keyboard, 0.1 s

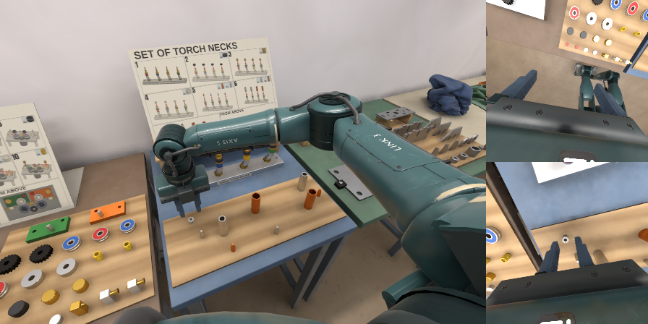R -137 456 340, 0 100 0, 92 0 38, 31. L -448 247 28, 0 100 0, 91 0 41, 110. Base. Head -24 41. Camera 1314, 0 65 76, 100 0 0

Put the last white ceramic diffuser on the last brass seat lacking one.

R> f4 s1
